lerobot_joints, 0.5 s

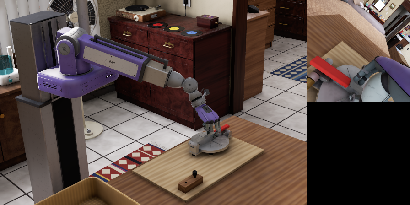R joints -21 73 85 -30 -43 50, 673 183 70, 3 0 -100, 98 -21 3, 24, tips 14 27 122, 24 67 123, 7 67 122, -9 30 76, -18 32 67. Torso joints 711. Base. Camera 1596 -1401 1054, -56 72 -41, 80 60 -4
{"j1.pos": -20.7, "j2.pos": 72.8, "j3.pos": 85.2, "j4.pos": -29.7, "j5.pos": -42.7, "j6.pos": 49.9, "grip.pos": 26, "thumb_x.pos": 14.5, "thumb_y.pos": 27.3, "thumb_z.pos": 122.1, "index_x.pos": 23.5, "index_y.pos": 66.9, "index_z.pos": 122.8, "middle_x.pos": 6.9, "middle_y.pos": 66.6, "middle_z.pos": 122.5, "ring_x.pos": -8.7, "ring_y.pos": 30.0, "ring_z.pos": 76.1, "little_x.pos": -17.7, "little_y.pos": 31.6, "little_z.pos": 67.0, "t1.pos": 711.5, "forward.pos": 0.0, "left.pos": 0.0, "turn_left.pos": 0.0}

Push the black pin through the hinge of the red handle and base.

{"j1.pos": -20.7, "j2.pos": 74.8, "j3.pos": 83.5, "j4.pos": -30.0, "j5.pos": -45.9, "j6.pos": 48.1, "grip.pos": 26, "thumb_x.pos": 14.7, "thumb_y.pos": 27.5, "thumb_z.pos": 122.1, "index_x.pos": 23.6, "index_y.pos": 67.1, "index_z.pos": 122.7, "middle_x.pos": 6.9, "middle_y.pos": 66.7, "middle_z.pos": 122.5, "ring_x.pos": -8.7, "ring_y.pos": 31.0, "ring_z.pos": 78.1, "little_x.pos": -17.7, "little_y.pos": 32.8, "little_z.pos": 69.9, "t1.pos": 711.5, "forward.pos": -0.1, "left.pos": 0.1, "turn_left.pos": 0.0}
